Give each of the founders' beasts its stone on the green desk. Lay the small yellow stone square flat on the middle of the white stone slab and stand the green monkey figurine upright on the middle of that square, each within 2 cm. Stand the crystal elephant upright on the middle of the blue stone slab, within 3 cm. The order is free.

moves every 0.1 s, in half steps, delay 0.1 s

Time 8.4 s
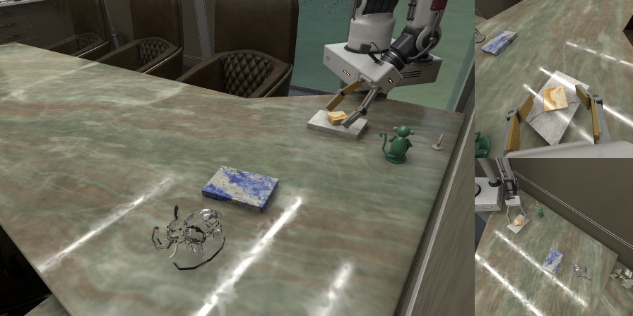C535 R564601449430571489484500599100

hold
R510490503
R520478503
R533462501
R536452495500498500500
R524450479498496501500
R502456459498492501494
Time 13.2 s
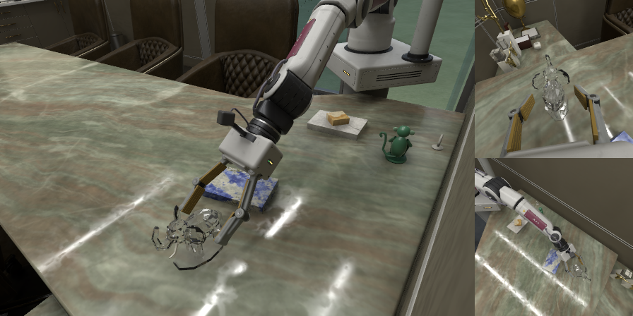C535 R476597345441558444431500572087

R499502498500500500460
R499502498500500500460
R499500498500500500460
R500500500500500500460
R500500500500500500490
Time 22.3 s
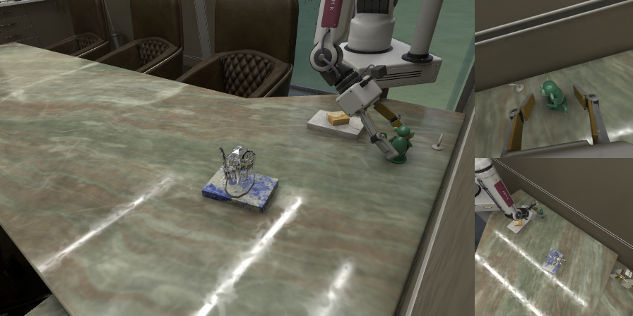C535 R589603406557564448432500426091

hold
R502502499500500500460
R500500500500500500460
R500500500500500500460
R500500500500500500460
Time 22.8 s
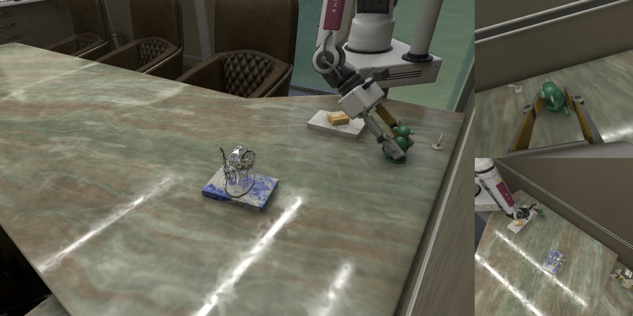C535 R590603406557564448432500427051

hold
R500500500500500500490
R500500500500500500490
R500500500500500500490
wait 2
R498488501
R496474505
R489458518
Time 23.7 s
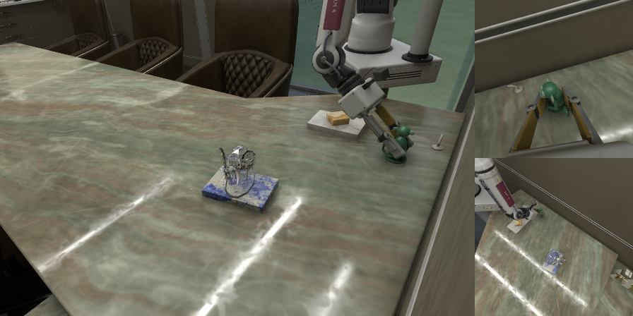C535 R590603406557564448432500427040

R477448537500502500500
R461448561500506500500
R448452584500508500500
R439458603500510500500
R435460613500510500500
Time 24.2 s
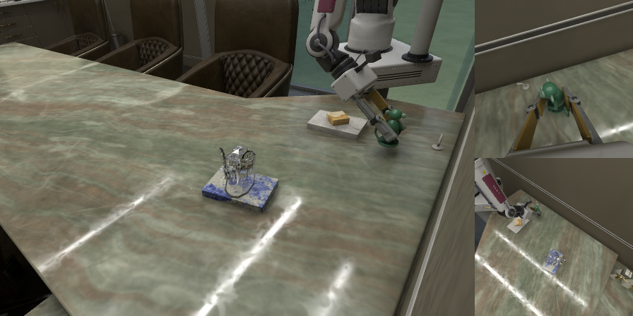C535 R584593416555564446430500429040

R431464619500512500500
R432466620502512499500
R438472614502510499500
R444478602503508500500
R455490581503506500500
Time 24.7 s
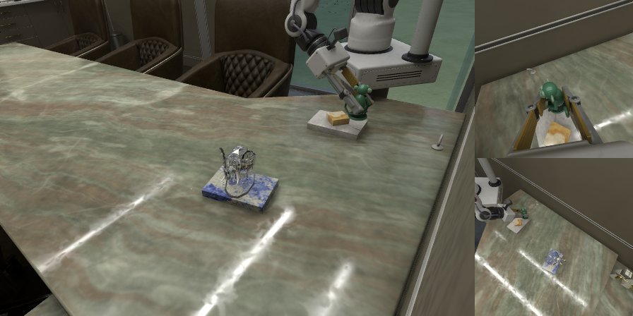C535 R571586439550564441424500435040

R467500559501504502500
R482508536
R492512519500502500500
hold
hold
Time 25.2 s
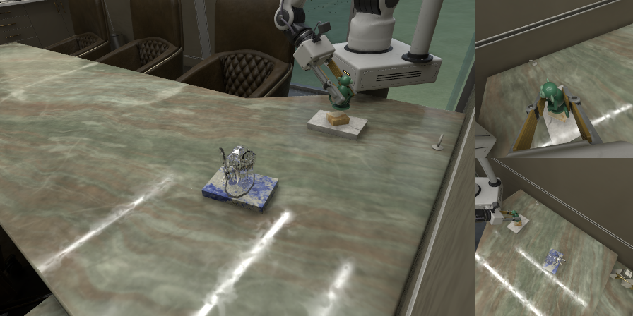C535 R565586449548564440422500437040

hold
hold
R497508500
R498518501
R497528502
R498532501
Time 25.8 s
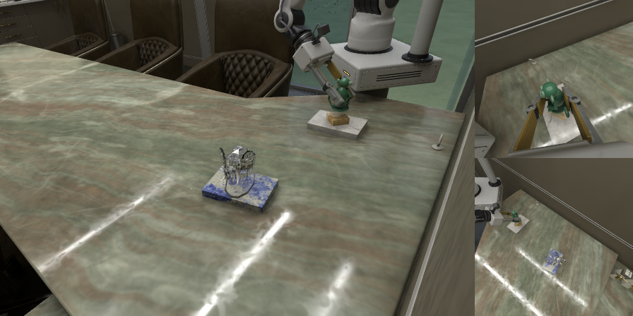C535 R565588449548564440422500437040

R498528501
R498524501500500500540
R500514500500500500540
R500508500500500500540
R500502500500500500540
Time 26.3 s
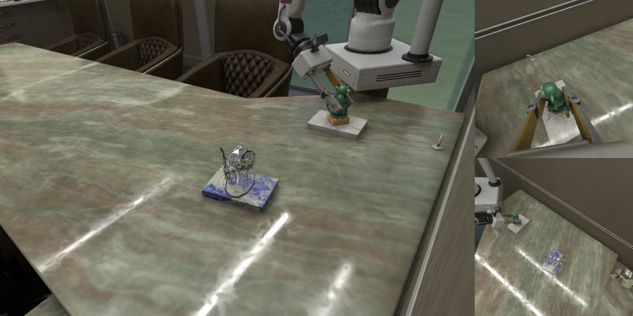C535 R565593449548564440422500437048

R500500500500500500533
hold
hold
hold
hold
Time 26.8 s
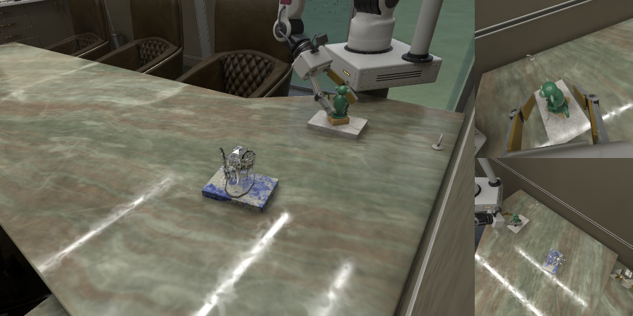C535 R565593449548564440422500437092

hold
R493492508
R486484515
R476468528
R467456539
R458440551
R451430559
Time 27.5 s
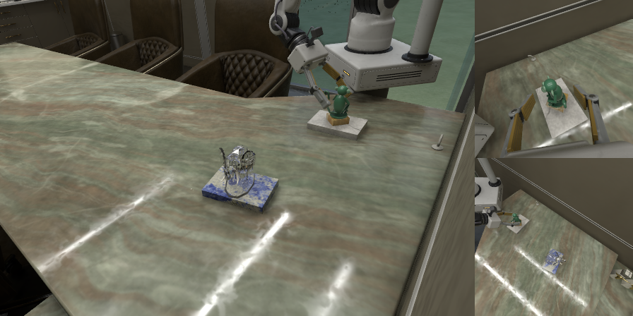C535 R560587455548564440422500437092

R449424563
R451422561
R459426553
R468434544
R477450530
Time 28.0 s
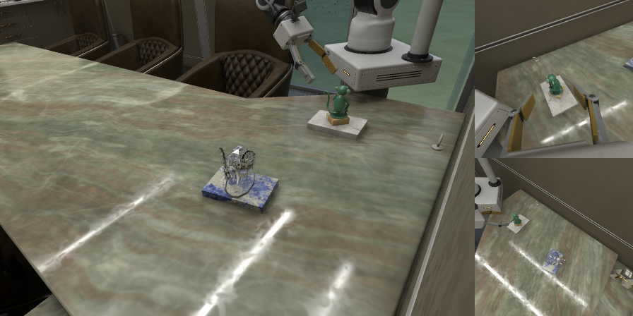C535 R551572466548564440422500437092

R487466520
R493482510
hold
hold
hold
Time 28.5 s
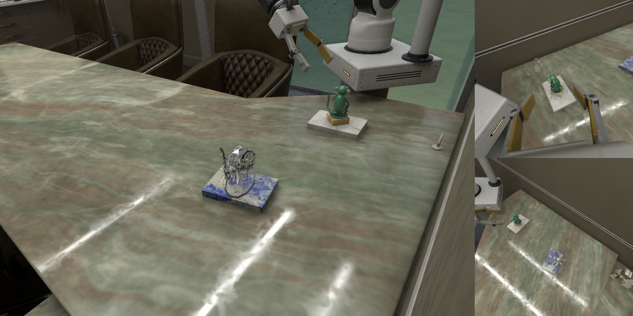C535 R549568468548564440422500437092

R500500500
hold
hold
hold
hold
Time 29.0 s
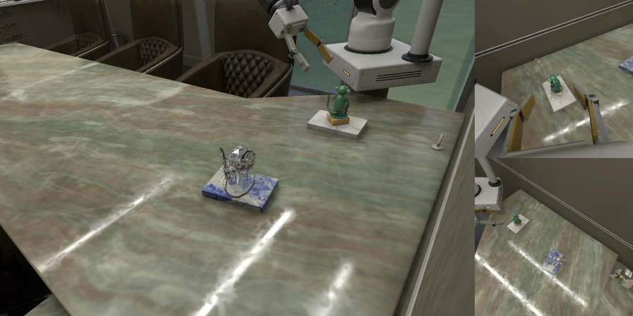C535 R549568468548564440422500437092

hold
hold
hold
hold
hold
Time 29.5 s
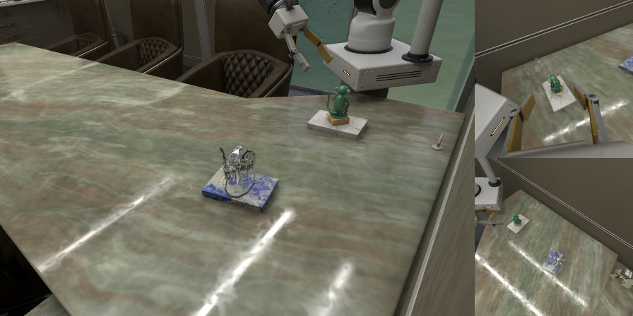C535 R549568468548564440422500437092

done
